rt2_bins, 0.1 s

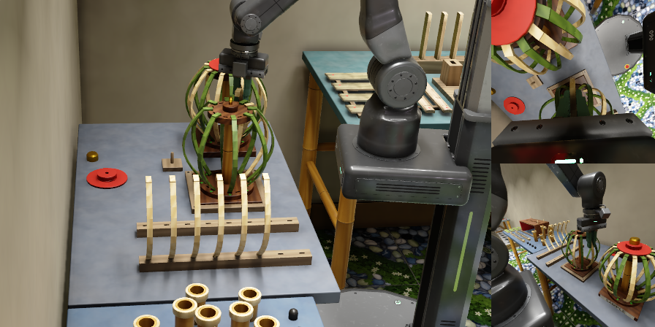R 421 -20 959, 0 1 -100, -98 21 0, 10. Base. Camera 410 1807 1742, 0 -89 -46, -100 -2 5

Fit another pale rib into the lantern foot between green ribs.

0 128 130 128 128 128 128 254 128 128 128
